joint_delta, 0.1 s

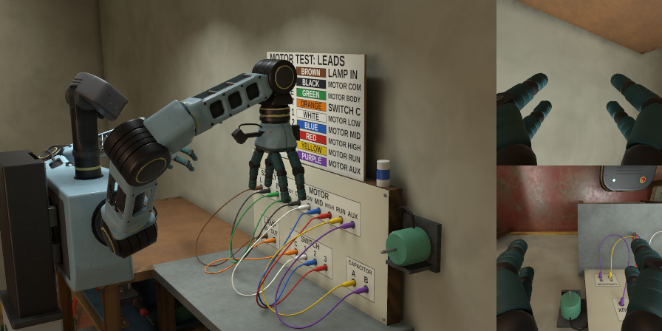R joints 18 136 4 93 -43 108 95, 320 -419 384, 0 0 -100, 0 100 0, 112, tips 19 -66 131, 19 66 131, -19 66 131, -19 -66 131. L joints 87 95 -63 133 56 -86 -25, 463 442 278, 70 43 -58, -52 85 0, 69, tips 19 43 131, 19 -43 131, -19 -42 131, -19 42 131. Torso joints 624. Base. Camera -304 -1501 691, 45 87 -20, 88 -47 -3

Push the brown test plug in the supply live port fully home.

done
